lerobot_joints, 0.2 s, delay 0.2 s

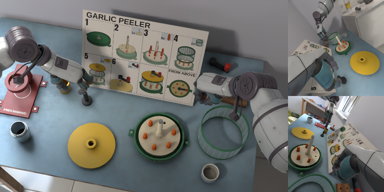R joints 58 68 -63 96 103 -47 -49, 628 -371 139, 2 4 -100, 49 87 4, 0, tips 23 51 153, 30 64 153, 5 71 155. L joints 60 43 -60 104 82 -64 -38, 593 66 154, 0 -1 -100, -7 100 -1, 32, tips 22 -32 153, 30 -84 154, 6 -85 154. Torso joints 543. Camera 33 -260 1387, 42 7 -91, 16 -99 0
{"right_j1.pos": 58.5, "right_j2.pos": 68.4, "right_j3.pos": -62.9, "right_j4.pos": 95.9, "right_j5.pos": 103.0, "right_j6.pos": -47.4, "right_j7.pos": -49.2, "right_grip.pos": 0, "right_thumb_x.pos": 22.6, "right_thumb_y.pos": 51.1, "right_thumb_z.pos": 152.7, "right_index_x.pos": 30.1, "right_index_y.pos": 64.4, "right_index_z.pos": 153.4, "right_middle_x.pos": 5.3, "right_middle_y.pos": 70.9, "right_middle_z.pos": 154.9, "left_j1.pos": 59.8, "left_j2.pos": 42.8, "left_j3.pos": -60.4, "left_j4.pos": 104.4, "left_j5.pos": 82.2, "left_j6.pos": -64.0, "left_j7.pos": -37.9, "left_grip.pos": 27, "left_thumb_x.pos": 21.6, "left_thumb_y.pos": -31.8, "left_thumb_z.pos": 152.7, "left_index_x.pos": 29.9, "left_index_y.pos": -84.0, "left_index_z.pos": 154.4, "left_middle_x.pos": 5.9, "left_middle_y.pos": -84.7, "left_middle_z.pos": 154.1, "t1.pos": 543.1}

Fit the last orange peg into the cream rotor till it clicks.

{"right_j1.pos": 57.0, "right_j2.pos": 65.4, "right_j3.pos": -64.9, "right_j4.pos": 104.1, "right_j5.pos": 101.5, "right_j6.pos": -48.2, "right_j7.pos": -52.5, "right_grip.pos": 0, "right_thumb_x.pos": 21.9, "right_thumb_y.pos": 62.6, "right_thumb_z.pos": 148.5, "right_index_x.pos": 29.4, "right_index_y.pos": 59.4, "right_index_z.pos": 151.3, "right_middle_x.pos": 6.2, "right_middle_y.pos": 63.0, "right_middle_z.pos": 151.7, "left_j1.pos": 59.7, "left_j2.pos": 42.8, "left_j3.pos": -60.5, "left_j4.pos": 104.3, "left_j5.pos": 82.2, "left_j6.pos": -64.0, "left_j7.pos": -37.9, "left_grip.pos": 27, "left_thumb_x.pos": 21.0, "left_thumb_y.pos": -31.2, "left_thumb_z.pos": 152.7, "left_index_x.pos": 30.0, "left_index_y.pos": -84.3, "left_index_z.pos": 154.0, "left_middle_x.pos": 5.9, "left_middle_y.pos": -84.7, "left_middle_z.pos": 154.1, "t1.pos": 543.4}
